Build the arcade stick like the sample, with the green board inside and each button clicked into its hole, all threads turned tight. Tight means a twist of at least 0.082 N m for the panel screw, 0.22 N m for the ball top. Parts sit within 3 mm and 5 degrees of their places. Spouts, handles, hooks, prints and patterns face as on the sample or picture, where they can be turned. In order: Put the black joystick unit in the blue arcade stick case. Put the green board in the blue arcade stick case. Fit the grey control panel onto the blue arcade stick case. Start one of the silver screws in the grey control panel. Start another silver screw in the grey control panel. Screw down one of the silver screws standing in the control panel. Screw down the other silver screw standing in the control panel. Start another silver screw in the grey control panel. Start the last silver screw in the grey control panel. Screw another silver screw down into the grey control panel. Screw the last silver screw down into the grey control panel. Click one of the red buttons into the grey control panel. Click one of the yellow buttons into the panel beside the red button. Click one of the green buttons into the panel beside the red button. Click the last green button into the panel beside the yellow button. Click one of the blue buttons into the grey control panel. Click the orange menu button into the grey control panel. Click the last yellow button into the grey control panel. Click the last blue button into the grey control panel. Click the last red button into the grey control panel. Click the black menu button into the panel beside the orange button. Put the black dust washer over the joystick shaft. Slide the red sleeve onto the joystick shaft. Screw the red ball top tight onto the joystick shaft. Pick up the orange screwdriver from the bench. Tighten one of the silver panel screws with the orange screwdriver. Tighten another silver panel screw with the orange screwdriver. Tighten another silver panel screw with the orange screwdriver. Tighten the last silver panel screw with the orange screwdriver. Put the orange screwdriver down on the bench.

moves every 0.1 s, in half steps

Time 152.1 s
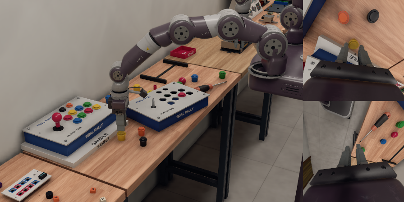C526 R600665732500600500400500501020e631550709 L468708617500600500489500401032e524609615

hold
hold
hold
hold
L502498499
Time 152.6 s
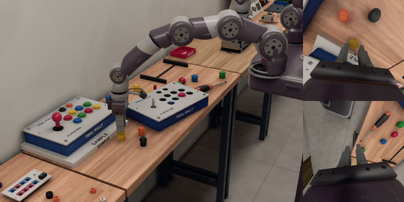C526 R601665732500600500400500501020e631550709 L468708617499600500491500400032e524610615

hold
L502500499
L501508502
L501514502
L501516502
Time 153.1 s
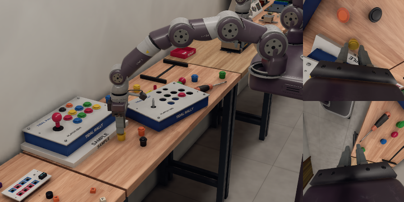C526 R601665732500600500400500501020e631550709 L468710618499600500491500400032e524611615

L503516500
L502510499
L502506499
hold
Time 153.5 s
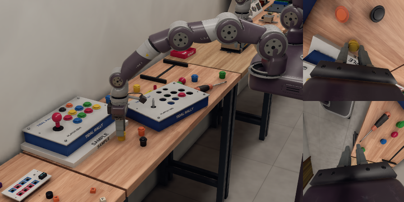C526 R601665732500600500400500501020e631550709 L467713617499600500491500400032e524614615

hold
hold
hold
L503498500500500500468
hold
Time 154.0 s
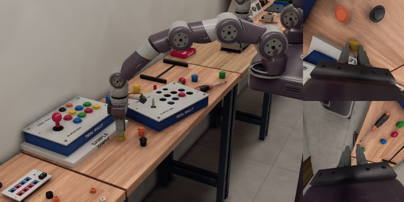C526 R601665732500600500400500501020e631550709 L467713617499600500491500400026e524614615

hold
hold
L503490500500502500500
L504472502500504500500
L509446506500508500500
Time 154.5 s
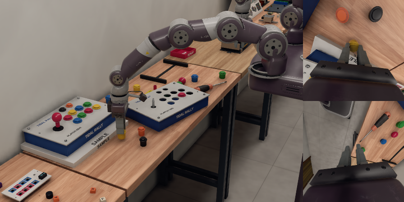C526 R601665732500600500400500501020e631550709 L468709618499600500488500401026e524612615

L520422510500514500500
L538414522500518500500
L560422535499520498500
L580440548499520498500
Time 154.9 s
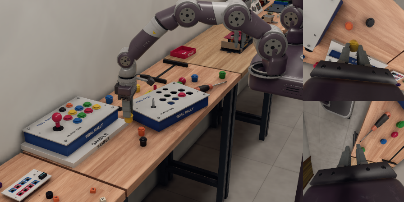C526 R601665732500600500400500501020e631550709 L477693623498600499476499403026e530594618

L590462556500520497500
L594478558500520497500
L597486558500520497500
L598488560502520499500
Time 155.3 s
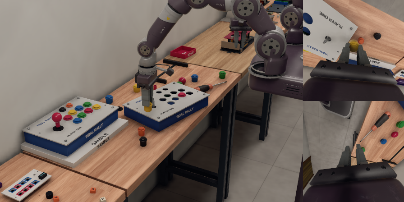C526 R601665732500600500400500501020e630550709 L496689635499600500462499408026e539580625

L596490561502518499500
L593490566500518497500
L587490572500520497500
L581490577500520500500
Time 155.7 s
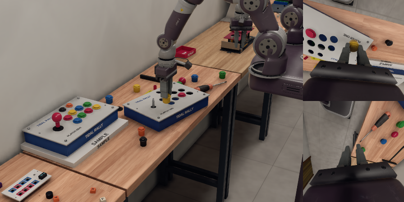C526 R601665732500600500400500501020e630550709 L514687650499600500450499414026e549573633

L576490583500520500500
L569490588502520499500
L563490593503520498500
L558492596502520499500
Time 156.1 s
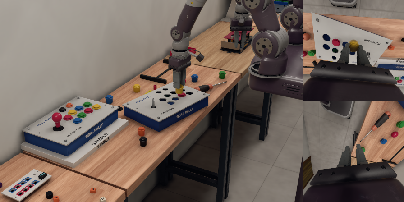C526 R601665732500600500400500501020e630550709 L528685669499600500438499422026e558570644

L555494599502520499500
L554508594502520499500
L549526591502520499500
L539542571502518499500
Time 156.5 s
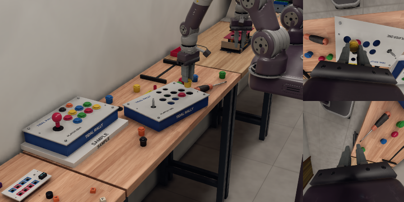C526 R601665732500600500400500501020e630550709 L538689688499600499427499431026e564574656

L523550542502516499500
L510540517503512500500
L504520502
hold
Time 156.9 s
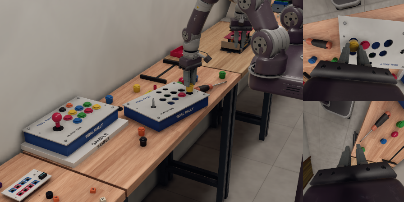C526 R601665732500600500400500501020e631550709 L540696692499600500423500436026e564580661

hold
L500498500
hold
hold
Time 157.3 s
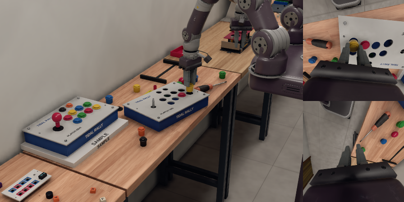C526 R601665732500600500400500501020e630550709 L540696692499600501423500436026e564580661

hold
L502506496
L502512496
L502516499
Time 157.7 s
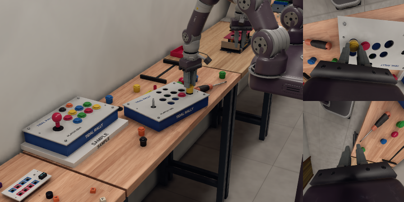C526 R601665732500600500400500501020e630550709 L540698692499600500423500436026e564581662

L500518500
L500520500
L500522497
L500522497
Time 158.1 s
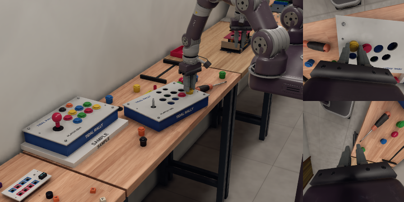C526 R601665732500600500400500501020e630550709 L540702692499600500423500436026e562584663

L502522499
L502522499
L502522499
L502528499
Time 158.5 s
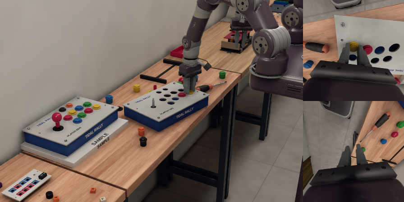C526 R601665732500600500400500501020e630550709 L540704692499600501423499436026e562587664

L500534497
hold
hold
hold
L500522497
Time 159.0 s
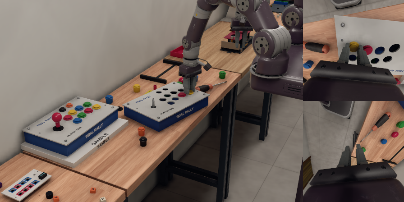C526 R602665732500600500400500501020e630550709 L540704692499600501423500436026e561587664

L502512499
L502502499
L502496499
L502494499
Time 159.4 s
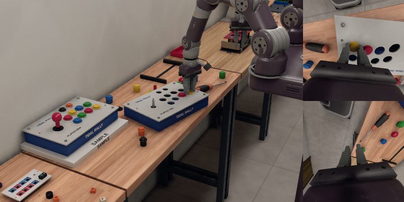C526 R601665732500600500400500501020e631550709 L540704692499600500423500436026e562586664

hold
hold
R503500498500500500512 L502494499500502500510
L502494499500500500506
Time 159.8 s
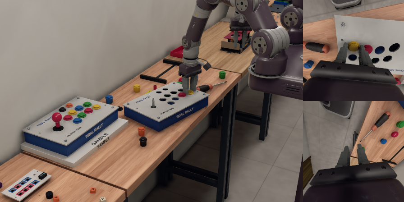C526 R601665732500600500400500501032e631550709 L540704692499600501423500437036e562586664

hold
R500498497
R498508507500492500500 L500490497
R492524523500480500500 L501472494
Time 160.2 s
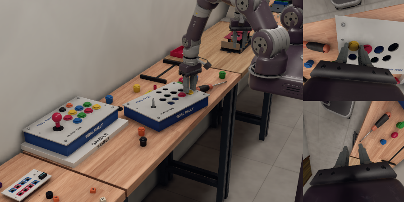C526 R600666734500600500400500497032e630551710 L540702692499600501423500436032e562585664

R487544539500470500500 L500454480
R484562553502466499500 L496440454
R483570562503466500500 L493436426
R480572564501466502500 L493444406
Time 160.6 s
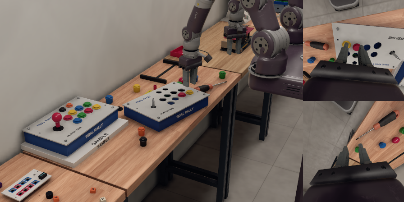C526 R596679746500600500404500473032e620560722 L539690681499600501423500436032e564574655

R479572563501466502500 L492454394
R480574564503466500500 L491458390
R482574563503466500500 L490462388
R480576561503466500500 L490462388
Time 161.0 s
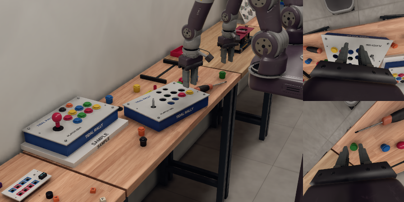C526 R592695759501600499413500450032e612574736 L537681659499600501423500436032e565564640

R483572552503468500500 L490462388
R488560538503472500500 L492462387
R495540524501480502500 L492464387
R499518508 L492464387
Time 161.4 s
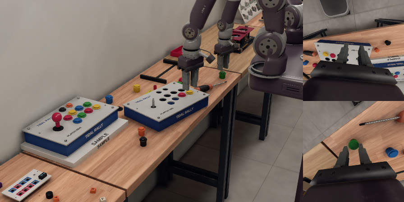C526 R589706767501600499423500436032e608587744 L535674636499600501423500436032e568557625

L491462390
R500498497503500500500 L490462388
R502498499 L489464389
L490464391
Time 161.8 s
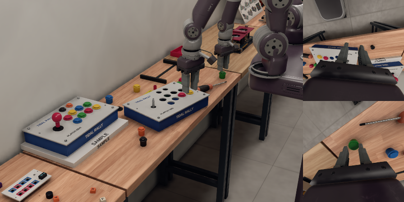C526 R589707767500600501423501436032e608587744 L532666613499600501423500436032e573552613

L491466403
L495472422
L497484448
L500492476
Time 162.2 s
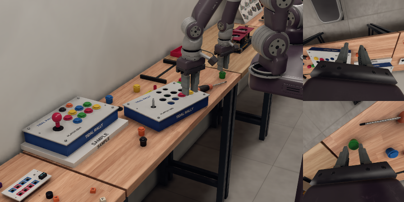C526 R589706767500600501423501436032e608587744 L531661599499600500423500436032e576551607

L501498492
hold
hold
hold
hold
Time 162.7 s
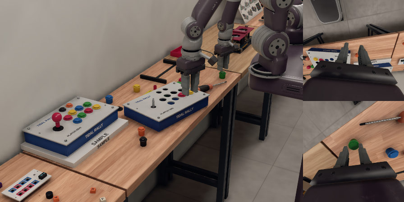C526 R589707767500600501423501436032e608587744 L531661598499600500423499436032e575551607

R500498497
hold
hold
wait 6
R502504499
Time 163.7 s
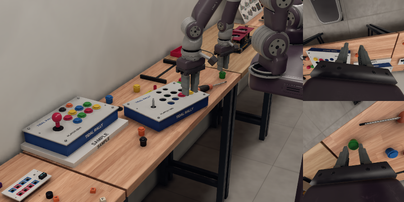C526 R589707767500600501423501436032e608587744 L531661598499600500423499436032e575551607

R502512499
R502516499
R502518499
R502514499
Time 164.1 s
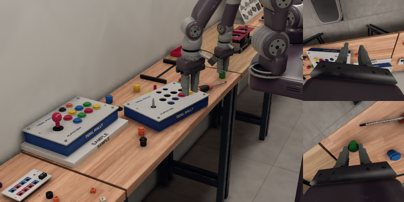C526 R589710767501600501423501436032e607590745 L531661598499600500423499436032e575551607

R502510499
hold
hold
hold
R502500499500500500468
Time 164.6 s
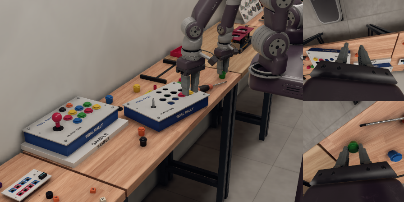C526 R589711767500600501423501436032e607591745 L531661598499600500423499436032e575551607

hold
hold
hold
R502496499
R502482499500496500500
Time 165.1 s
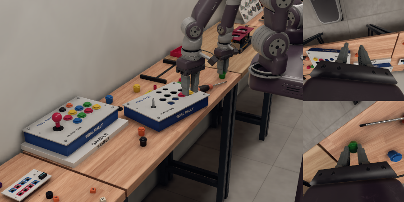C526 R589711766500600501423501436026e607591745 L531661598499600500423499436032e575551607

R498466494501492502500
R483452473500484500500
R463446450500478500500
R449452431498476501500
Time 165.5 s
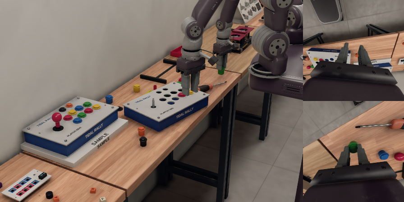C526 R585702761500600502431501428026e606583739 L531661598499600499423499436032e576551607

R441464419498474501500
R438472414497474500500
R436476413497474500500
R438480412498474501500
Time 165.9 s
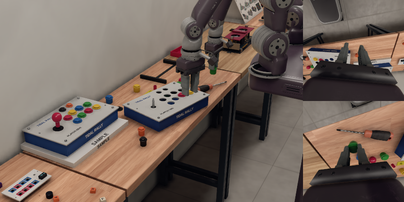C526 R572696744500600501445501416026e599578726 L531661598499600499423499436032e575551607

R440480410498474501500
R438480412498474501500
R436480413498474501500
R436480413498474501500
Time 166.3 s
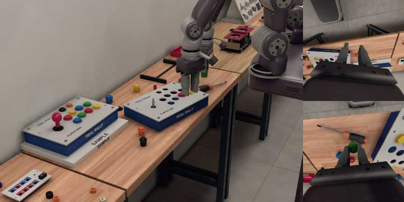C526 R559692725500600501462501407026e593576713 L531661598499600500423499436032e576551607

R436480413498474501500
R436480413498474501500
R438480412498474501500
R438480412497474500500
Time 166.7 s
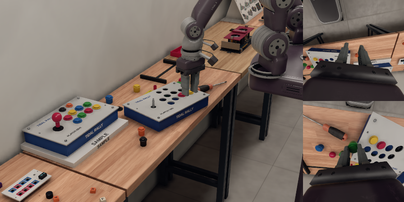C526 R546688707500600501480501402026e588577701 L531661598499600500423499436032e576551607

R436480413498474501500
R436484413498474501500
R438492414498474501500
R442510416498474501500
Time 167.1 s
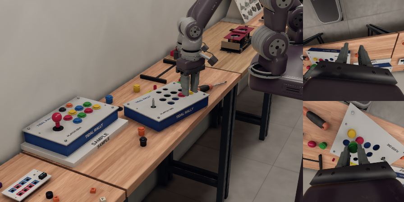C526 R532685688500600501499501400026e583582691 L531661598499600500423499436032e576551607

R447528424498474501500
R465542449498476501500
R484546475498480501500
R497530492
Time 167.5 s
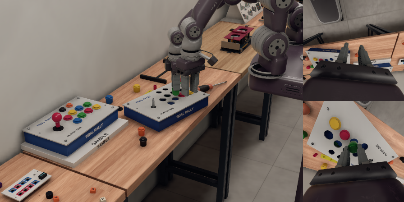C526 R524692677500600501516501401026e578593685 L531661598499600500423499436032e576550607

R502510499
hold
hold
hold
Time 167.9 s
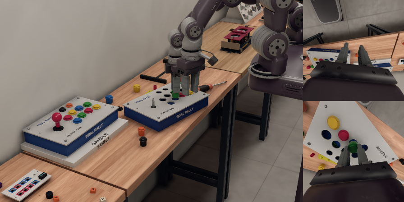C526 R524694677500600500517500401026e577594684 L531661598499600500423499436032e576550607

hold
hold
R502498503
hold
hold
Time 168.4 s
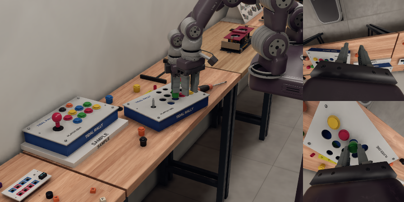C526 R524694677500600500517500401026e577594685 L531661598499600500423499436032e576550607

hold
R503504500501498502500
R503510500
R503516500
R503516500
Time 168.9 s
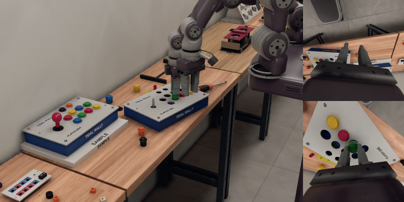C526 R524696677499600501518501402026e577596684 L531661598499600500423499436032e576550607

R504520502
R504522502
R503522500
R503522500
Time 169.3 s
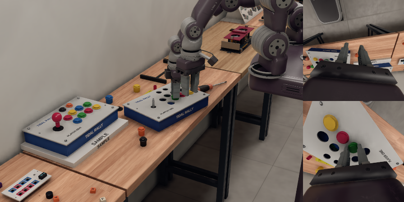C526 R524701677499600501518501402026e576599684 L531661598499600500423499436032e576550607

R503522500
R504522502
R504528502
R504534502
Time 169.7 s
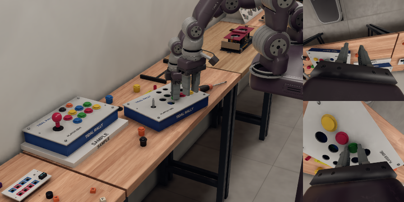C526 R523702677499600501518501402026e575601684 L532661598499600500423499436032e575550607

R504534502500500500500
hold
hold
R504522502
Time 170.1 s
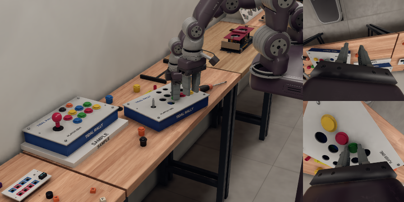C526 R524702677498600500518501402026e575601684 L532661598499600500423499436032e575551607

R504510502
R503502500
R503494500
R503492500
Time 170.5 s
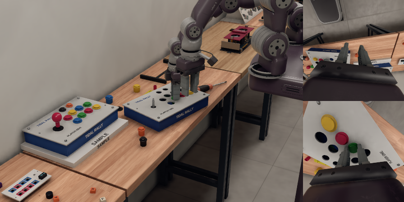C526 R524702677499600500518501402026e576600684 L531661598499600500423499436032e576551607

hold
hold
hold
R503492500501500502510
R503492500501500502506
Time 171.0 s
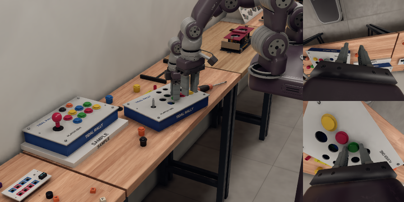C526 R523701677498600500518501402036e576599684 L531661598499600500423499436032e576550607

R506494501
R504484505502502499500
R504468512502504499500
R507458540500510500500
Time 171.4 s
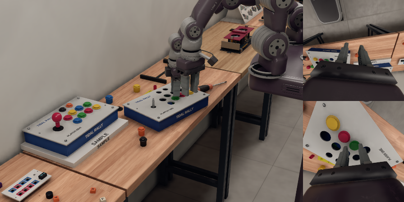C526 R524697679499600501516502401032e577597685 L531661598499600500423499436032e576550607

R512456571498514501500
R517460594499516498500
R517464604499518498500
R516468607500518500500
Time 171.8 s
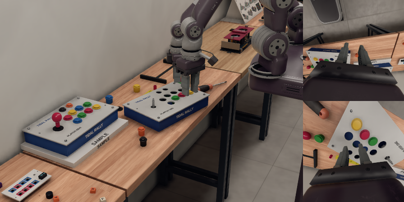C526 R526689698499600500503500400032e579589695 L531661598499600500423499436032e576550607

R516472607502518499500
R517476609502518499500
R517484609500516500500 L503498500
R517506604500516500500
